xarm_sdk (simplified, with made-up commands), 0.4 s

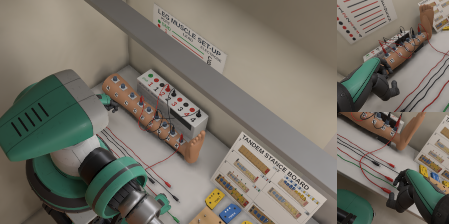R 197 -191 849, -1 20 -98, 100 5 0, 11, tips 17 28 106, 17 66 107, 6 43 74, -10 40 66, -21 39 59. L 332 262 937, 14 -32 -94, -91 32 -24, 12, tips 18 -28 107, 18 -66 108, 7 -44 74, -10 -40 66, -22 -39 60. Base. Camera -258 -614 2420, 44 38 -81, 71 -70 6
right.set_servo_cartesian([197.4, -191.4, 848.8, -179.8, -11.5, 92.6])
right.set_gripper_position(102)
right.move_thumb(17.4, 28.3, 105.9)
right.move_index(17.4, 66.2, 107.4)
right.move_middle(6.1, 43.3, 74.2)
right.move_ring(-9.9, 40.3, 66.0)
right.move_little(-21.5, 39.2, 59.3)
left.set_servo_cartesian([331.8, 261.9, 937.5, -165.4, -14.2, -113.2])
left.set_gripper_position(104)
left.move_thumb(17.7, -28.1, 106.7)
left.move_index(17.8, -66.0, 108.0)
left.move_middle(6.6, -43.7, 74.1)
left.move_ring(-10.1, -39.8, 65.9)
left.move_little(-21.6, -38.6, 59.7)
base.move(0.0, 0.0, 0.0)

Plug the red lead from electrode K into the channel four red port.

right.set_servo_cartesian([197.6, -191.6, 841.0, -179.9, -6.3, 92.1])
right.set_gripper_position(101)
right.move_thumb(17.2, 27.8, 106.3)
right.move_index(17.1, 66.2, 107.3)
right.move_middle(6.0, 43.3, 74.3)
right.move_ring(-9.9, 40.4, 65.6)
right.move_little(-20.9, 39.4, 58.4)
left.set_servo_cartesian([331.8, 262.8, 937.2, -165.4, -14.3, -113.2])
left.set_gripper_position(107)
left.move_thumb(17.3, -28.1, 107.0)
left.move_index(17.8, -65.9, 108.0)
left.move_middle(6.6, -43.7, 74.2)
left.move_ring(-10.2, -39.8, 65.8)
left.move_little(-21.3, -38.6, 59.8)
base.move(0.0, 0.1, 0.0)
